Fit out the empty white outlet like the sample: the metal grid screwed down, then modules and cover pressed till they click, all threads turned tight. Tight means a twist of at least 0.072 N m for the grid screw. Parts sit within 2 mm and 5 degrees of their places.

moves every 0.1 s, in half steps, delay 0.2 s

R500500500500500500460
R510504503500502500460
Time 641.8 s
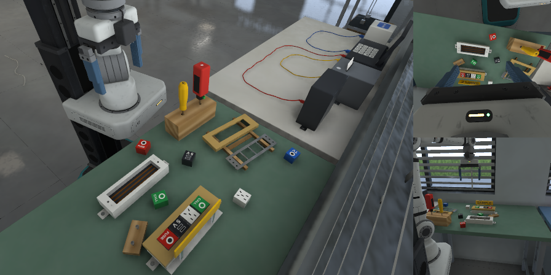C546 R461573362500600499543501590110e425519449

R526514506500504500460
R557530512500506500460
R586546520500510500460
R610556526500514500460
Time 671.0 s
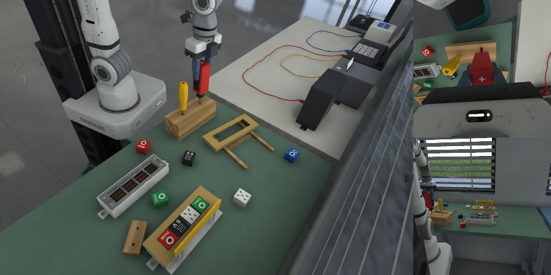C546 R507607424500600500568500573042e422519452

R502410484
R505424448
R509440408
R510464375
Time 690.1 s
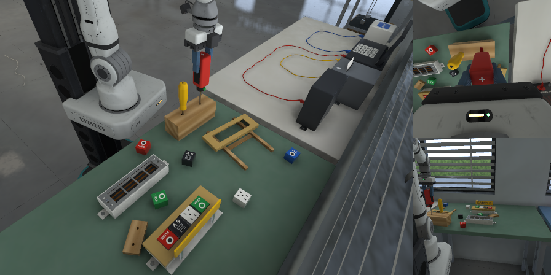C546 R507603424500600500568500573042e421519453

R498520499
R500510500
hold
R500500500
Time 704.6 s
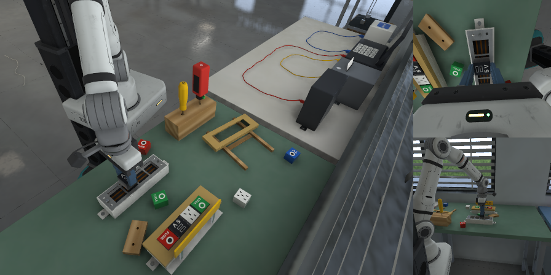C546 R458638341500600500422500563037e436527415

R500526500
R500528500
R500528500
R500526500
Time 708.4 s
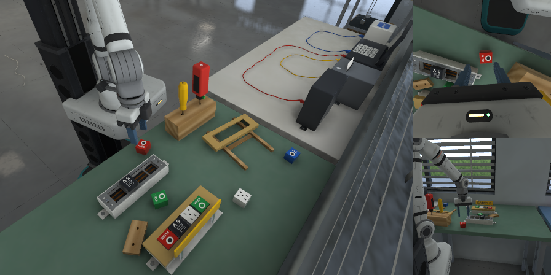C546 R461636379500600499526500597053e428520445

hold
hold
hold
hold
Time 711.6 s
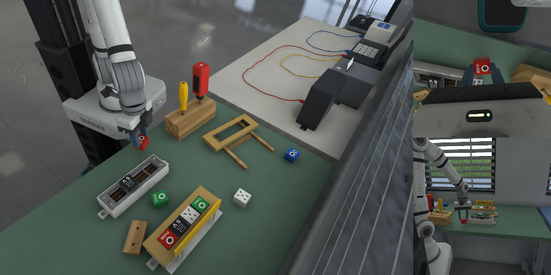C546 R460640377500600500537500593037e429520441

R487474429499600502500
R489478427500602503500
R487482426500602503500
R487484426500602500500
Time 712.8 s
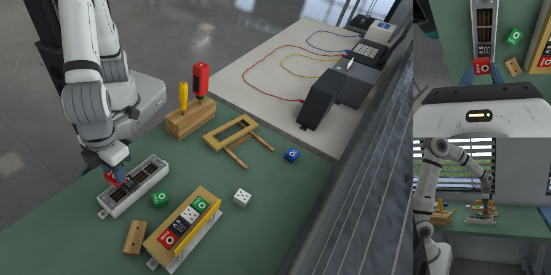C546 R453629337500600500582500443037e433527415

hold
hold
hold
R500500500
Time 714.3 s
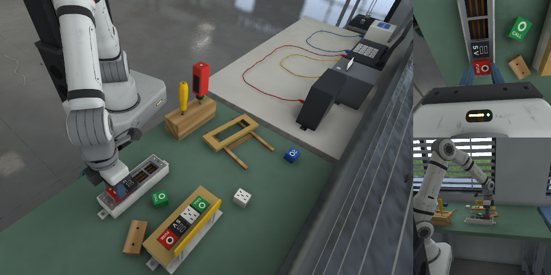C546 R452642334500600500578500437037e435530408

R498528499
R498530499
hold
hold
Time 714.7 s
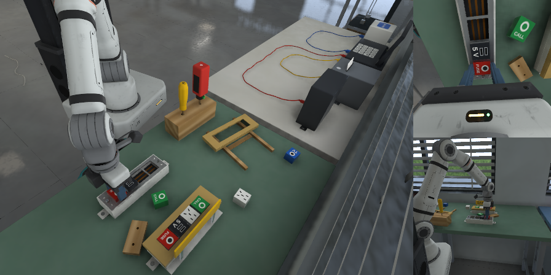C546 R452644334500600500578500437037e435530407

R498518499
R498508499
R498502499
R498496499
hold
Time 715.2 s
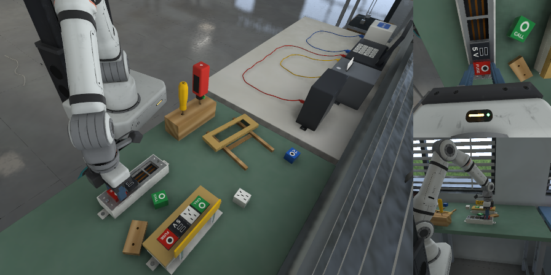C546 R452644334500600500578500437037e435530407

hold
R498496499500500500513
hold
hold
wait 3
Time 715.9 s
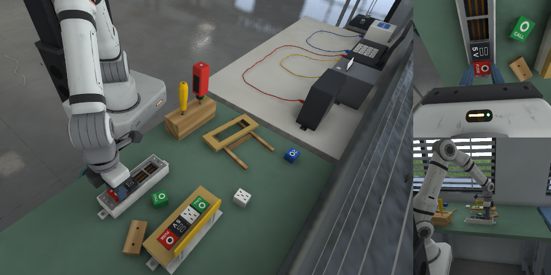C546 R452644334500600500578500437037e435530408

hold
hold
hold
hold
R500484500
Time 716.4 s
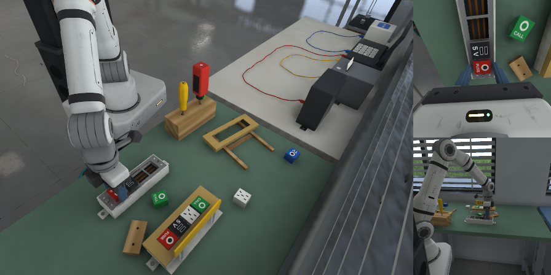C546 R452644334500600500578500437050e435530408

R503466500500498500503
R513448500500488500500
R528446500500474500500
R547456499500452500500
R558470500500430500500
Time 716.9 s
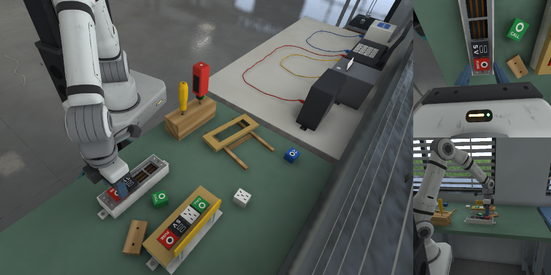C546 R453638334500600500579500439053e434529410

R567484499500414500500
R570492499500408500500
R570500499501410498500
R568508498501418498500
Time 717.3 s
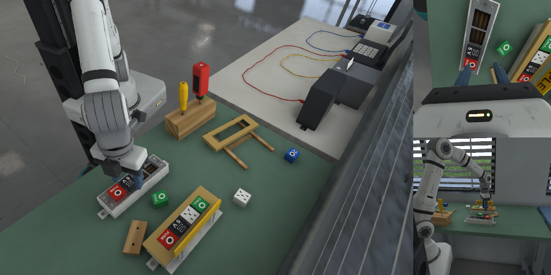C546 R464631334500600500598500478053e438528412

R558524500501440498500
R547540499498462499500
R526548500498482499500
R508542499
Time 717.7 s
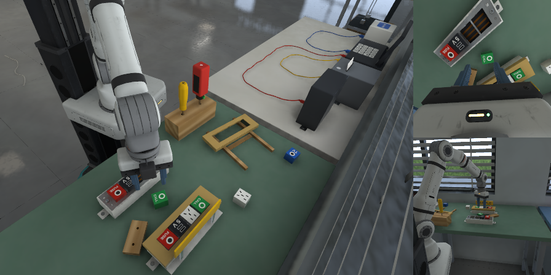C546 R477632333500600500594500533053e443531409

R500526500
hold
R500500500500500500500
hold
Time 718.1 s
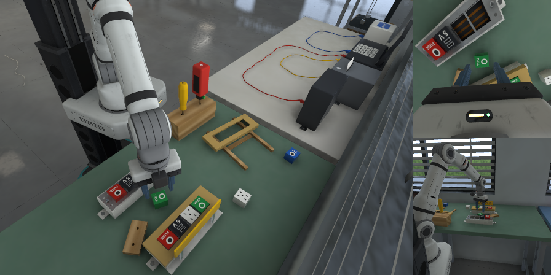C546 R481641333500600500591500540053e446533406

hold
hold
R499514502
R496528502
R496536502
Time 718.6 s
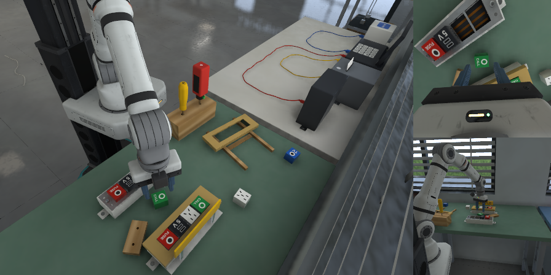C546 R481641333500600500591500540053e446533405

R499530502
R500524500
R500518500
hold
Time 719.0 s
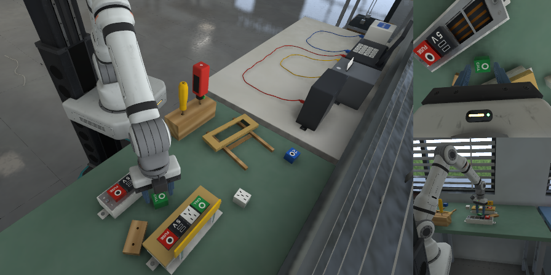C546 R480647334500600500591500540053e447535403

hold
R500500500
R500500500500500500460
R500500500500500500460
R500500500500500500460
hold
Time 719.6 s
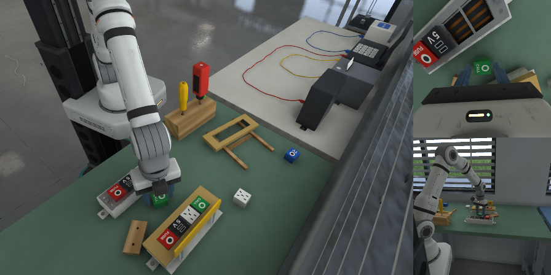C546 R480649333500600500591500540053e448536402

R500500500500500500460
R500500500500500500490
R500500500500500500490
R500500500500500500490
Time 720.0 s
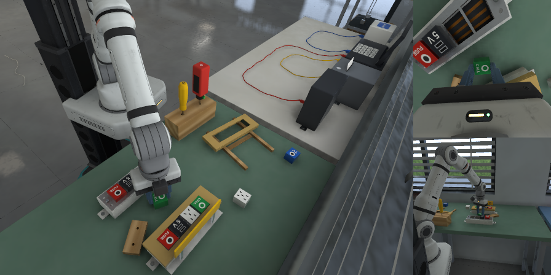C546 R480649333500600500591500540037e448536402

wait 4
R500484500
R499466502500502500500
R497446508500510500500
R493440515500524500500
R488442528500546500500
R483448540500566500500
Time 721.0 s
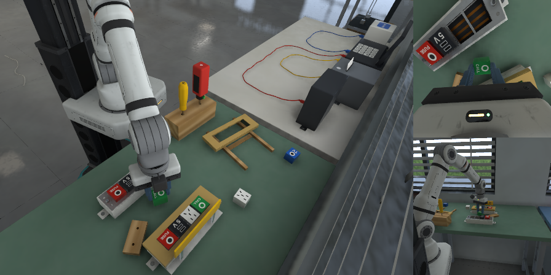C546 R480643334500600500592500538037e446534405

R479456549502584501500
R477466555502592501500
R474474559502590501500
R474482561500582500500
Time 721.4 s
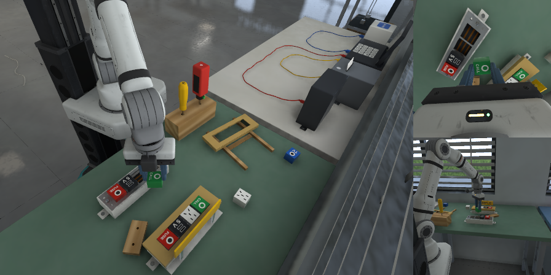C546 R477633341500600500600500497037e442528415

R475500557500562500500
R480520548502542501500
R488534528502522501500
R494536511
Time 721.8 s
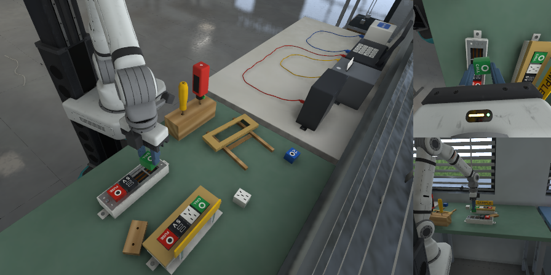C546 R472629353501600499584499445037e437523426

R499524502
hold
hold
hold
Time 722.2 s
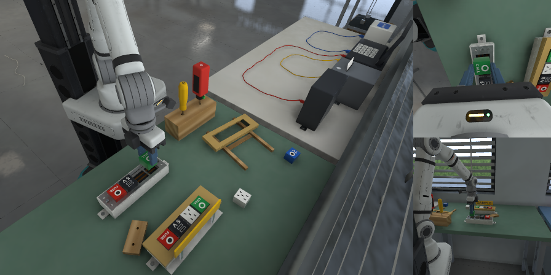C546 R470636357500600500578500437037e437524426

hold
R504504498
R505510497
R504512498
R500512500
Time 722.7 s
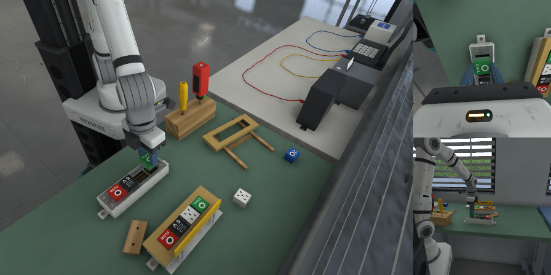C546 R471636356500600500578500437037e437524425

R499514502
R500518500
R500522500
R500524500
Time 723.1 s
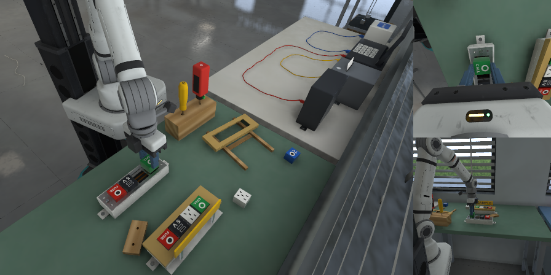C546 R471639356500600500578500437037e438524424

R500528500
R500528500
R500524500
R500528497
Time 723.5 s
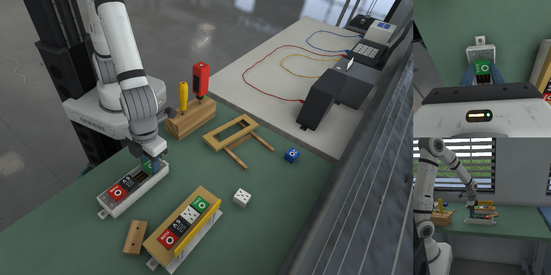C546 R471644356500600500578500437037e439525421

R500530497
hold
hold
R500518497
R500506497
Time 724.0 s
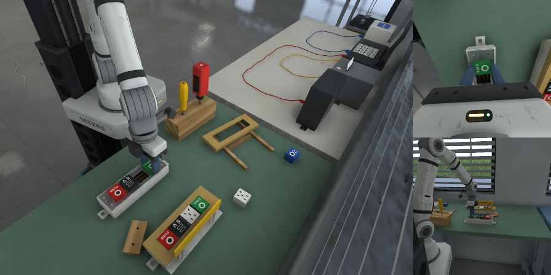C546 R471644356501600500578500437037e440525420

R500500497
R500496497
R500494497
hold
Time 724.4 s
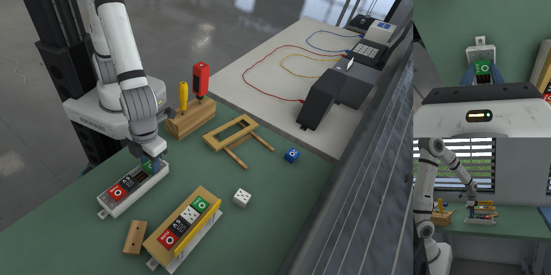C546 R471644356500600500578500437037e439525421

hold
R500494497500500500513
hold
hold
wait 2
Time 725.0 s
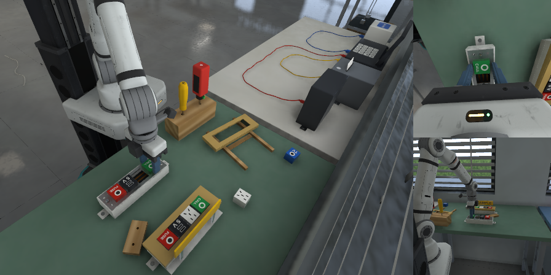C546 R471643356501600500578499437048e439525421

hold
R502482501
R506464499
R526448493500500500503
R554446484
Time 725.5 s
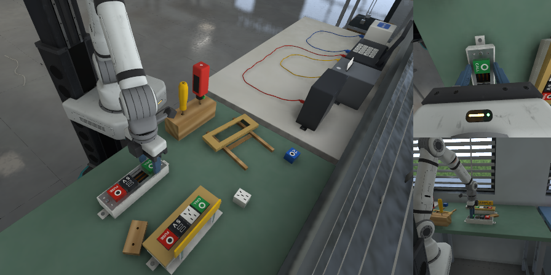C546 R471642356500600500578500437050e439525422

R591456472500496500500
R616472467500494500500
R629488462500494500500
R634494460500494500500
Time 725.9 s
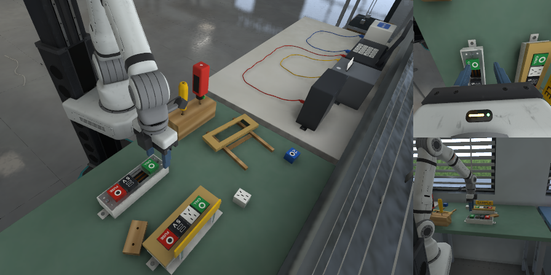C546 R481632353500600500578500438053e441525423

R632496462500494500500
R632498462500494500500
R632502462501494498500
R628510461500494497500
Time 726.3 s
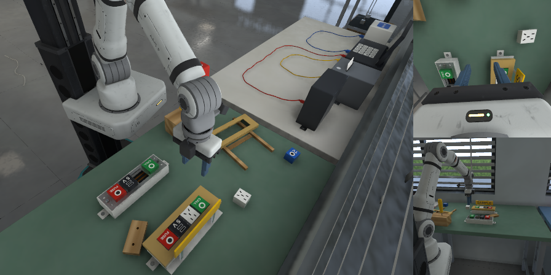C546 R507630346499600500581500441053e455532413

R609528466
R581542475498498499500
R544548486
R517544495
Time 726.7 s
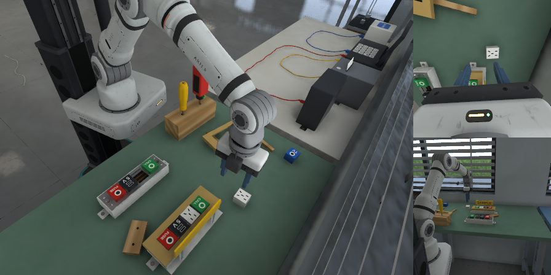C546 R532632338500600500583500444053e471545403

R501526498
hold
R498500499
hold
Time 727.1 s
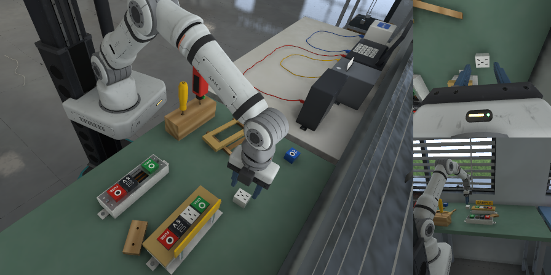C546 R538641337500600500583500445053e476551400

hold
hold
R500514500500504500500
R502528501500508500500
R502536501
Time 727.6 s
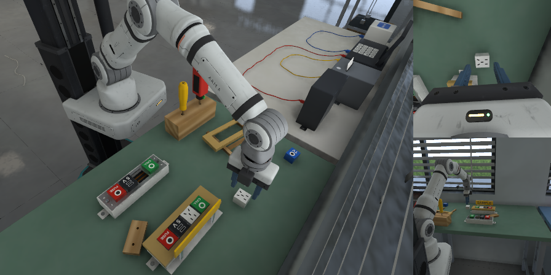C546 R538641337500600500583500445053e476551400

R500532500
R498526499
R500518500
R500510500
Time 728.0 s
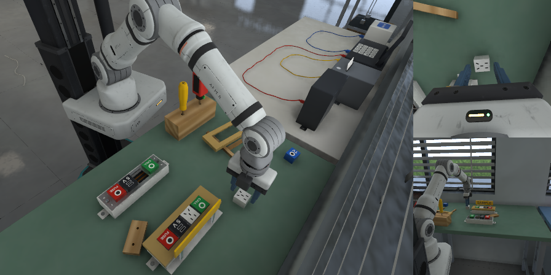C546 R538647337500600500581500442053e477553398

hold
hold
R499498502500502500460
R499498502500502500460
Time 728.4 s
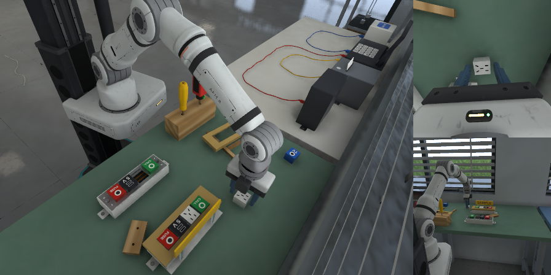C546 R538649337500600500581500442053e478554398

R500498500500500500460
R500500500500498500460
R500500500500500500462
hold
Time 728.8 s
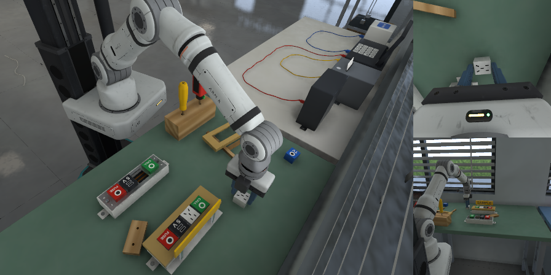C546 R538649337500600500581500441038e477553398

hold
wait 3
R500480500
R496456502
R476424504
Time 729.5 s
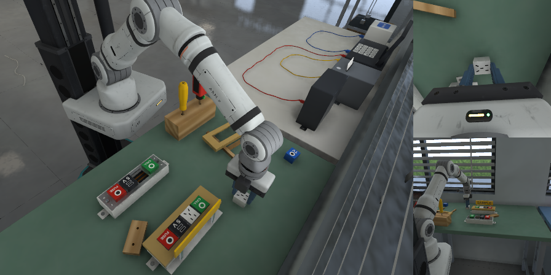C546 R538649337500600500581500441037e477553398

R448408507
R410418513500502500500
R380442520
R362468523502504501500
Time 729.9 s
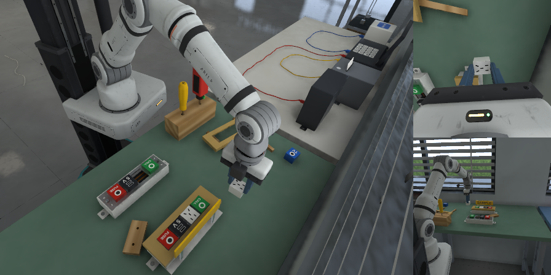C546 R531634338500600500581499441037e472547402

R356480524
R355488525502504501500
R353490524
R355494523499504502500
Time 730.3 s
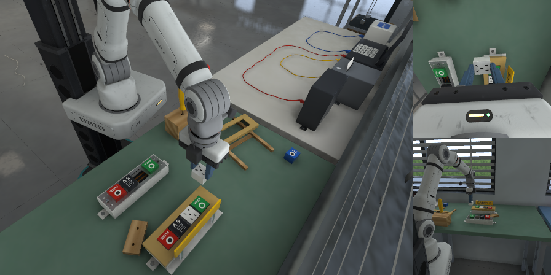C546 R504628342501600500580500439037e455534411

R359500523
R374516520
R398532516502502501500
R440544508
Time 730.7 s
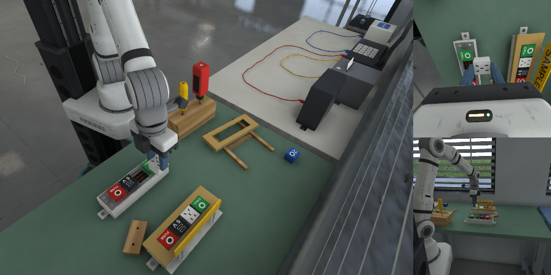C546 R476627347501600500578499438037e440526421

R475544503
R494528501
hold
R500500500
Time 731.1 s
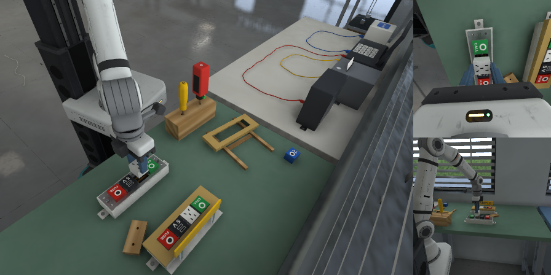C546 R465635349500600500578500437037e436525422

hold
hold
R498508499
R498516499
R498524499
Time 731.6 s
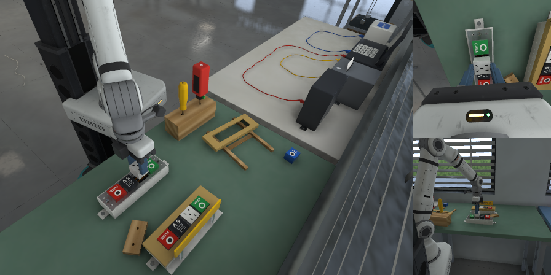C546 R465636349500600500578500437037e436525421

R500522500
R500524500
R500526500
R500528500
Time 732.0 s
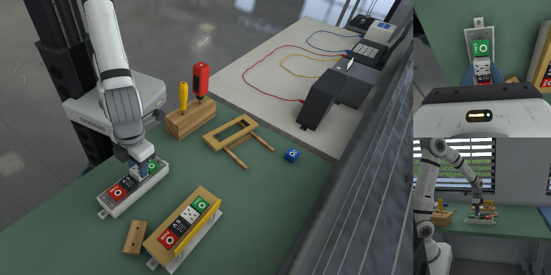C546 R465640349500600500578500437037e437526419

R500526500
R500524500
R500532500
R500532500
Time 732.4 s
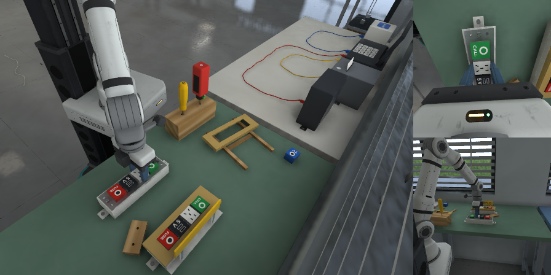C546 R465644349500600500578500437037e438527416

hold
hold
R498518499
R498508499
R498500499
